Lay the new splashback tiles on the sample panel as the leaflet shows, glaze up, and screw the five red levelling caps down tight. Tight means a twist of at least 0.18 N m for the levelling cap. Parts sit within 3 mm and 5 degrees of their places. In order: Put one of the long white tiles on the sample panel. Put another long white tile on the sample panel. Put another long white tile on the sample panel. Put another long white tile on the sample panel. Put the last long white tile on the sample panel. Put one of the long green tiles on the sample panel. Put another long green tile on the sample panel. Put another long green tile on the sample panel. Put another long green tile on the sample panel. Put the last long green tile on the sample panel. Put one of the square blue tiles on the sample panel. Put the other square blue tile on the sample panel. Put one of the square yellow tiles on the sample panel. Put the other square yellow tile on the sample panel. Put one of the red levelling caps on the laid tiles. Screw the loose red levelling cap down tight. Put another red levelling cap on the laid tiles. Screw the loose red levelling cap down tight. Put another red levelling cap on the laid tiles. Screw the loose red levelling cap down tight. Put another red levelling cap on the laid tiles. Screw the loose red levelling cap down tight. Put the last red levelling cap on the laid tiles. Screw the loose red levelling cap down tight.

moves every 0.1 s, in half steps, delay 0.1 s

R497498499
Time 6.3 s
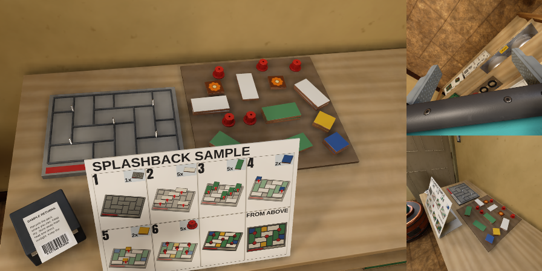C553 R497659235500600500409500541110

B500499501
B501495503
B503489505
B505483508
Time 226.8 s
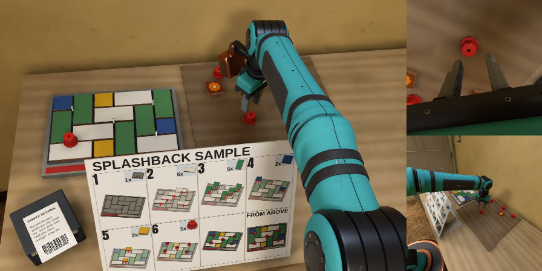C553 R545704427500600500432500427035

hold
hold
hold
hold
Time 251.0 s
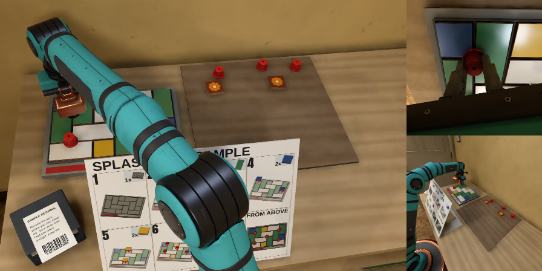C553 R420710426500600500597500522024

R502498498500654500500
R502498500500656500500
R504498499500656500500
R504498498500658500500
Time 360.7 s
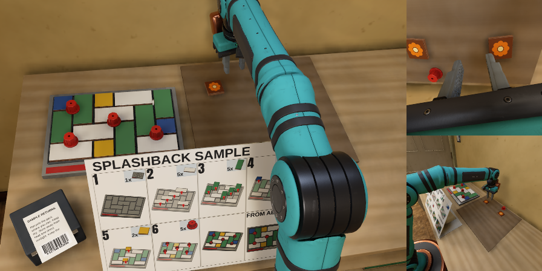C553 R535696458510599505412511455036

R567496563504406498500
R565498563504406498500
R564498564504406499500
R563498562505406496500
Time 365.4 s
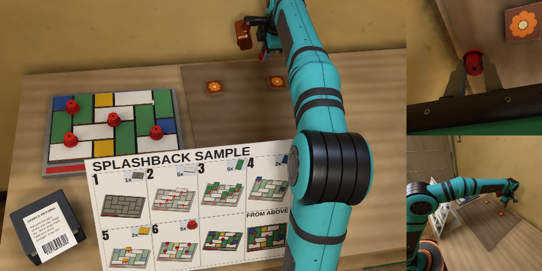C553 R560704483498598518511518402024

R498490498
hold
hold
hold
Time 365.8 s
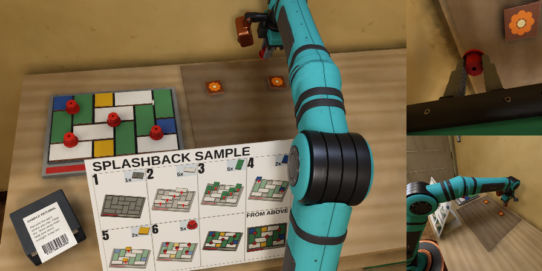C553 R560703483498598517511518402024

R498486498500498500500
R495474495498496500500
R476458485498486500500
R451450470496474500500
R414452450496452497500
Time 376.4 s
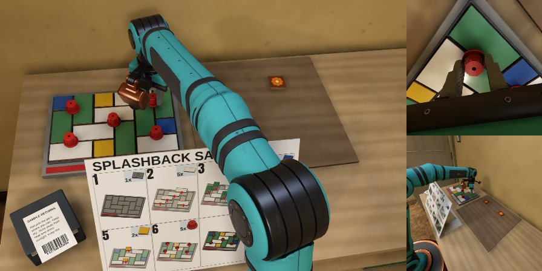C553 R476710435500600501597500475032

R502498500500390500500
R500498498500434500500
R500498498
R500498498500490500483
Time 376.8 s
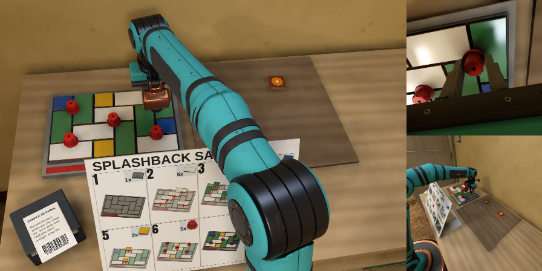C553 R476710435500600500597500523032

hold
hold
hold
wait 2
R502498499500548500500
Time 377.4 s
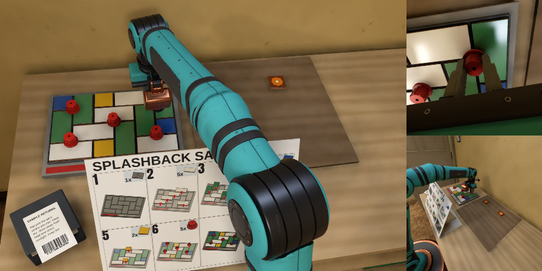C553 R476710435500600500597500524024

R502498499500594500500
R502498498500634500500
R502498498500648500500
R502498498500654500500
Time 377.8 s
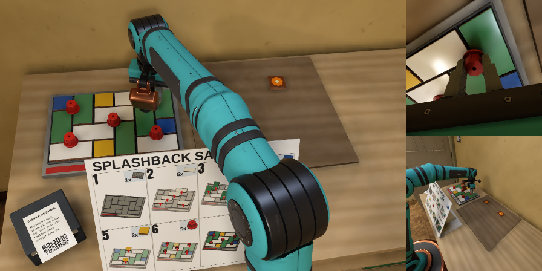C553 R476710435500600500595500468024

R502498499500654500500
R502498499500656500500
R501498499500656500500
R501498498500656500500
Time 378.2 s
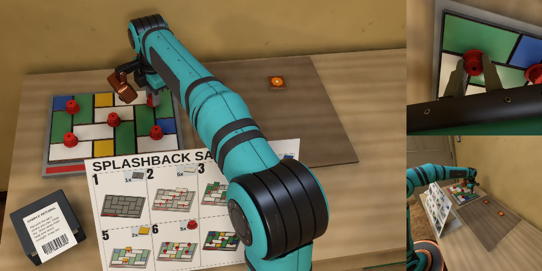C553 R476710435500600500541500409024

R501498498500656500500
R502498498500656500500
R502498498500656500500
R502498498500656500500
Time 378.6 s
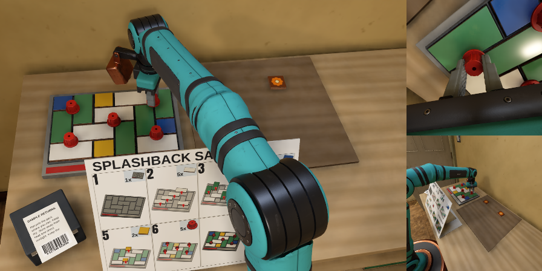C553 R476710435500600500460500408024

R502498499500658500500
R502498499500658500500
R501498499500658500500
R501498498500656500500
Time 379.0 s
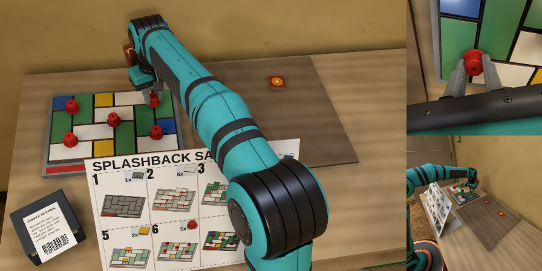C553 R476710435500600500405500469024

R501498498500656500500
R502498498500656500500
R502498498500656500500
R502498499500656500500
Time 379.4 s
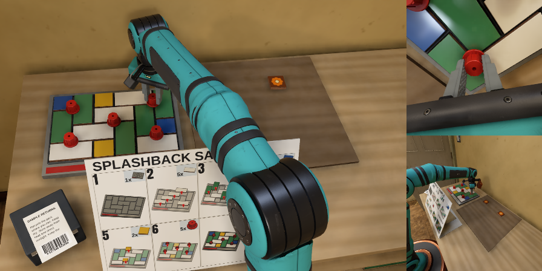C553 R476710435500600500413500549024

R502498499500656500500
R501498499500656500500
R501498498500656500500
R501498498500656500500
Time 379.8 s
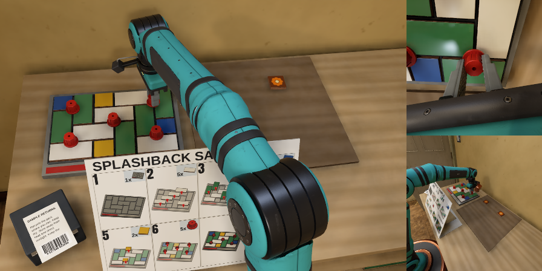C553 R476710435500600500478500598024

R502498498500658500500
R502498498500658500500
R502498500500650500500
R502498499500610500500
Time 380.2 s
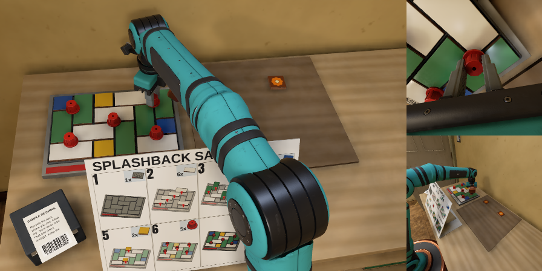C553 R476710435500600500557500582024

R502498499500564500500
hold
hold
hold
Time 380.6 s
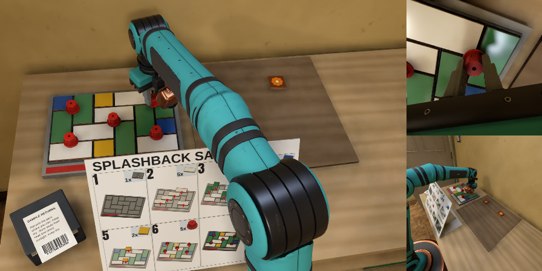C553 R476710435500600500578500563024

hold
R501498498500500500514
R501498498500500500507
hold
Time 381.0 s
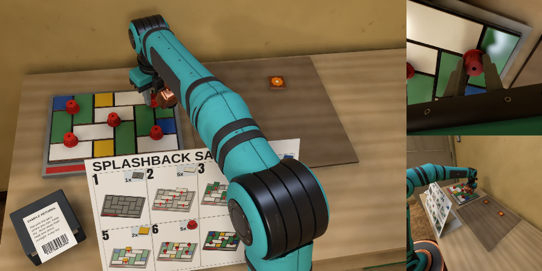C553 R476710435500600500578500563035

hold
R501496498500494500500
R501496498500454500500
R501496498500410500500
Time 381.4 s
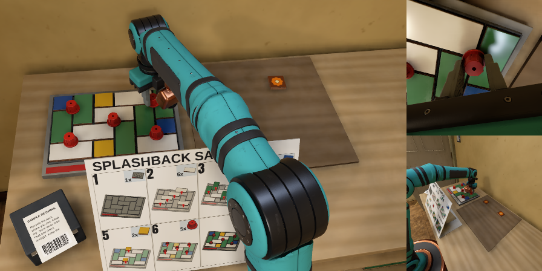C553 R476710435500600500575500567031

R501498499500372500500
R502498499500354500500
R502498499500346500500
R501498497502344499500
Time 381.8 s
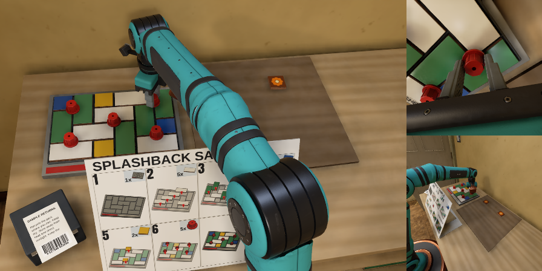C553 R476710435500600499513501599031

R500496498502344500500
R500496498502344500500
R501496498500344500500
R503498499499344502500
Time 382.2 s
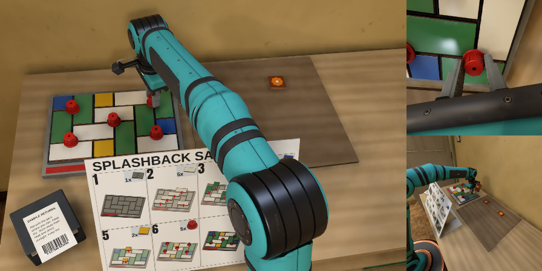C553 R476710435500600500435500576031

R501498498499344502500
R502498499501344502500
R502498499501344502500
R501496498500342502500
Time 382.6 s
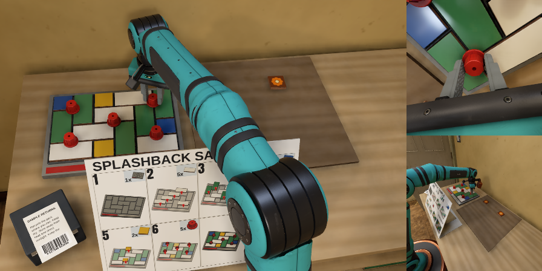C553 R476710435500600500400500503031

R502496498500342500500
R500498498500344500500
R501498498500344500500
R501498498500344500500
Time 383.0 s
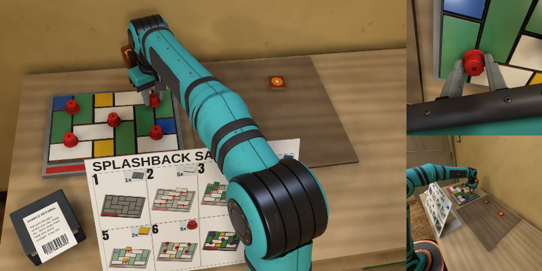C553 R476710435501600500431500428031

R501498499500344500500
R502496499500344500500
R502496499498344501500
R502496500498344500500
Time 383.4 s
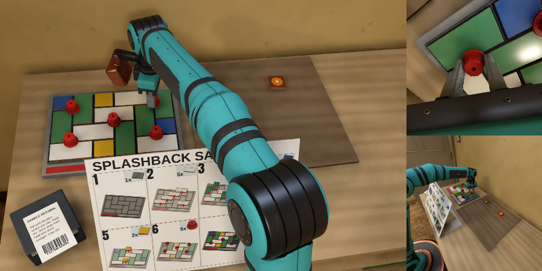C553 R476710435501600500507500400031

R502498500500344502500
R501498498499344502500
R501498498500344500500
R501498498500344500500
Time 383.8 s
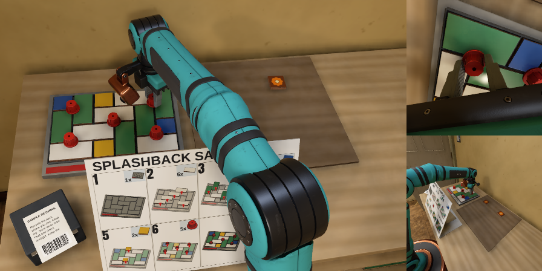C553 R476710435500600500578500438031

R502498499500342500500
R502498499500350500500
R502496500500390500500
R500496498500436500500
